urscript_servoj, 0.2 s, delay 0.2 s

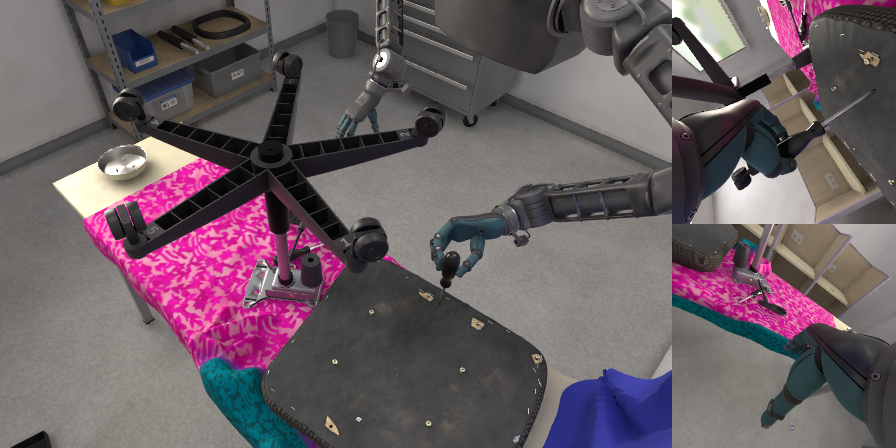R joints -66 56 -13 134 -37 -43 83, 162 -282 136, 0 0 -100, 100 0 0, 96, tips 15 -12 123, 21 106 124, 4 106 125, -13 107 122. L joints 54 72 -124 126 -69 -68 44, 391 288 262, 89 41 -19, -41 91 3, 25, tips 16 -26 124, 22 -65 125, 4 -65 125, -12 -64 122. Torso joints 536. Base. Camera 940 666 1023, -41 -57 -71, -81 59 0
servoj([-1.1498, 0.9861, -0.2295, 2.3364, -0.6460, -0.7419, 1.4522]) # right
rq_move(0) # right
set_thumb([0.015, -0.012, 0.123]) # right
set_index([0.021, 0.106, 0.124]) # right
set_middle([0.004, 0.106, 0.125]) # right
set_ring([-0.013, 0.107, 0.122]) # right
servoj([0.9384, 1.2650, -2.1652, 2.1920, -1.1964, -1.1832, 0.7740]) # left
rq_move(190) # left
set_thumb([0.016, -0.026, 0.124]) # left
set_index([0.022, -0.065, 0.125]) # left
set_middle([0.004, -0.065, 0.125]) # left
set_ring([-0.012, -0.064, 0.122]) # left
set_torso([0.536])
set_base([0.000, 0.000, 0.0000])

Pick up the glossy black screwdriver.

servoj([-1.1483, 0.9859, -0.2301, 2.3362, -0.6456, -0.7422, 1.4515]) # right
servoj([0.8299, 1.3036, -2.1677, 2.1239, -1.5494, -1.2404, 0.8385]) # left
rq_move(229) # left
set_thumb([0.015, -0.055, 0.114]) # left
set_index([0.021, -0.049, 0.120]) # left
set_middle([0.005, -0.057, 0.122]) # left
set_ring([-0.013, -0.060, 0.120]) # left
